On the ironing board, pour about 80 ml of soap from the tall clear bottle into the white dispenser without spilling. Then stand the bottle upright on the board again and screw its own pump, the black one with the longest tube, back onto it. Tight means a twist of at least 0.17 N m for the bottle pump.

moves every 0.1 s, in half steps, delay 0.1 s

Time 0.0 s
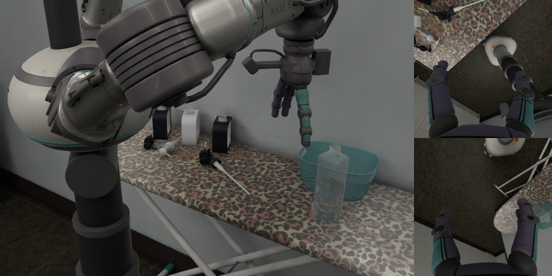C525 R527556385500600500483500599083t500450596i508549597m492549597e487523348 L487570504500600500517500401083t500550596i508451597m492451597e460499465

hold
R502500503505506504500 L512502499502500496500
R504504509513514510500 L532508496503498490500e501498512
R509506516520522517500 L552514494507496485500e504496522
R511508522527528523500 L568518492507494480500e510496527
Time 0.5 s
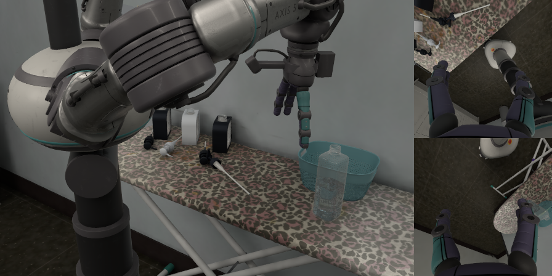C525 R528557386495600506490493599083t500450596i508549597m492549597e488523348 L492571504504600502518501402083t500550596i508451597m492451597e461499466

R512508523529534526500 L577520490509494476500e519500526
R512510523530536527500 L580522488511494474500e526506515
R512510523529534526500 L580522483511494474500
R512510523531534525500 L579524482511494474500
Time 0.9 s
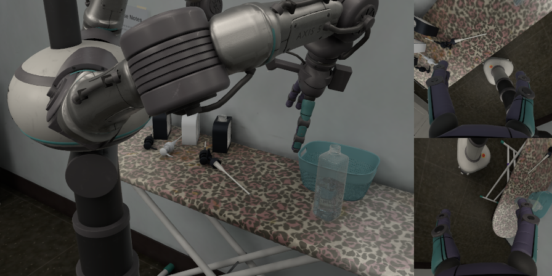C525 R531559392481593530517473595083t500450596i508549597m492549597e491525350 L509576502521597510523505403083t500550596i508451597m492451597e465499470

R512510523532534526500 L577524480511494474500
R512510523532534526500 L576524479510494473500
R511510524529534526500 L574526475511494472500
R511510524529534526500 L573526474512492469500
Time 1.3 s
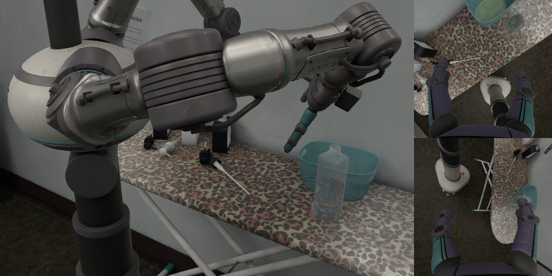C525 R533561397475579556546459579083t500450596i508549597m492549597e494529349 L526581497539590518528507404083t500550596i508451597m492451597e473503470

R509510523532534526500 L573526471513492468500
R509510523532534526500 L573526468514492465500
R511510524529536526500 L569524466515492464500e540540500
R511510524529534526500 L564520465517492463500e540540508
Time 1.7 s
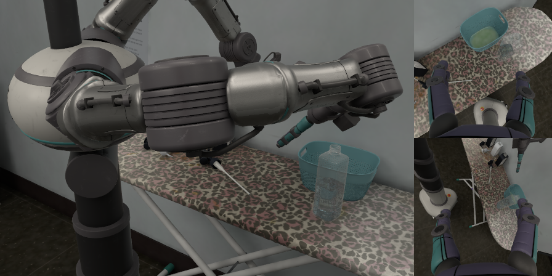C525 R535563403479559578572456554083t500450596i508549597m492549597e494534347 L542587491558576529536509407083t500550596i508451597m492451597e481510468

R509512526531534525500 L555516467517490463500e540542510
R509512526532534526500 L548512467516490461500e538546507
R508510524530534527500 L542508469516492461500e534550502
R508510524529534526500 L537504470516492461500e532552499
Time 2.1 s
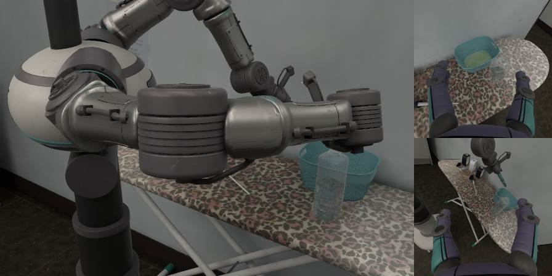C525 R538565408491537592590463524083t500450596i508549597m492549597e493540344 L553590484573553542545509411083t500550596i508451597m492451597e490520469

R509510526531534525500 L530500470516492461500e528552497
R509510526531534525500 L525496469516492461500e524552495
R509510526532534526500 L520494470517490463500e521554495
R507510527532536526500 L514492472517490463500e518556494
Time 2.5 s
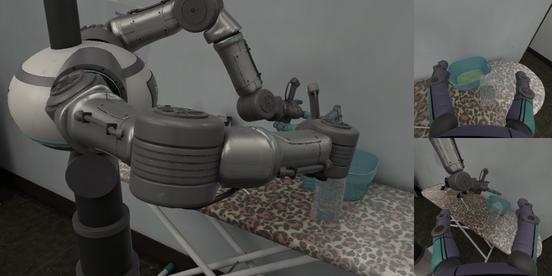C525 R540567414510516598598479493083t500450596i508549597m492549597e491545342 L560589477582526551552505415083t500550596i508451597m492451597e496531468

R508510524527532523500 L508490474514492465500e512550493
R507508520521524519500 L505490479511494472500e509542496
R504504512514516512500 L502492486507496482500e506528498
R501502504506508505500 Le503512500
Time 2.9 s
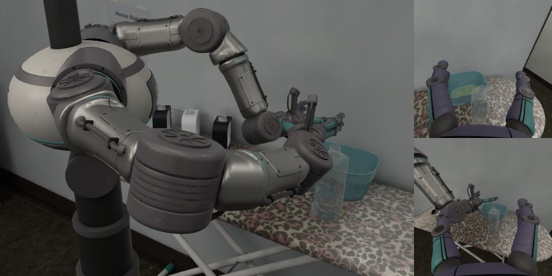C525 R542568418529501596596498471083t500450596i508549597m492549597e491551341 L562587473582502558558501418083t500550596i508451597m492451597e499541467

L500498500500500497500
hold
L500500500
hold
hold
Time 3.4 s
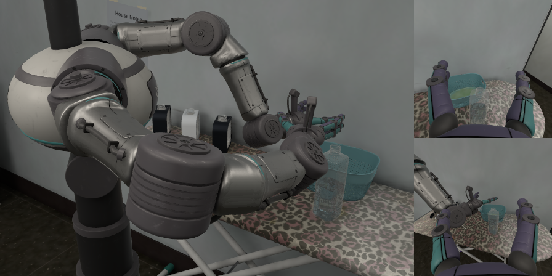C525 R542569418532500595595500468083t500450596i508549597m492549597e491552341 L562587472582500558558500418083t500550596i508451597m492451597e499543467

R498506501 L498506501
R498516501e500516500 L498516501e500516500
R500526500e500530500 L500528500e500528500
R500536500e500538500 L500538500e500538500
R500546500e501542502 L500546500e500546500
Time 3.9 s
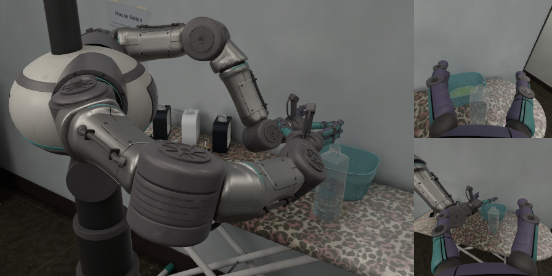C525 R542572419531500595595500469083t500450596i508549597m492549597e491556341 L562591472582500558558500418083t500550596i508451597m492451597e499546467

R498552501e501548502 L500552500e500552500
R500550500e500548500 L500548500e500550500
R500546500e500546500 L500546500e500546500
R500540500e500542500 L500540500e500542500
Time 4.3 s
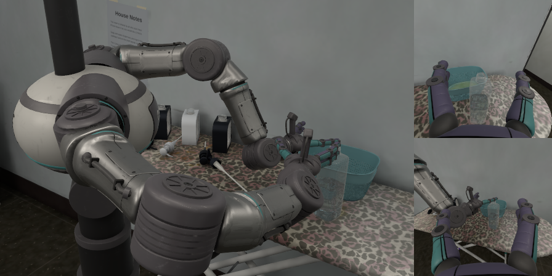C525 R542583419531500595595500469083t500450596i508549597m492549597e491565341 L562601472582500558558500418083t500550596i508451597m492451597e499557467

R500540500e500542500 L500540500e500540500
R498538501e500538500 L500538500e500538500
R500536500e500536500 L499536498e500536500
R500532500e500534500 L497534500e500534500
